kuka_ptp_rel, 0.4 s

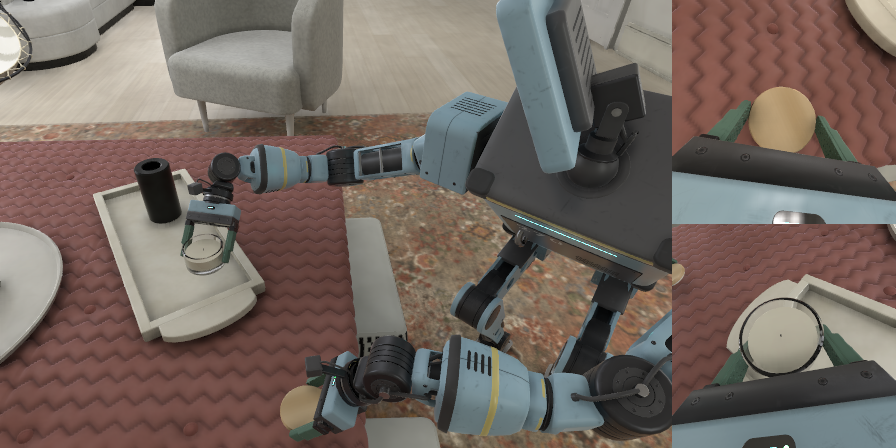R joints 47 61 25 73 97 -74 -59, 577 -634 100, 67 38 -64, 50 -87 1, 90. L joints 119 -9 -82 57 66 -49 3, 678 -216 60, 30 -57 -77, -89 -46 -1, 89. Torso joints 26. Camera 954 91 781, -60 -52 -61, -65 76 0

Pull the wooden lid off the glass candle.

R: PTP_REL {A1 0.11, A2 1.64, A3 3.06, A4 -9.44, A5 -3.42, A6 5.12, A7 2.61}
R: GRIP(79.6)
L: PTP_REL {A1 -1.14, A2 -1.44, A3 -2.07, A4 -4.10, A5 0.43, A6 3.13, A7 -0.36}
L: GRIP(79.5)
SET_torso({t1 -0.9})
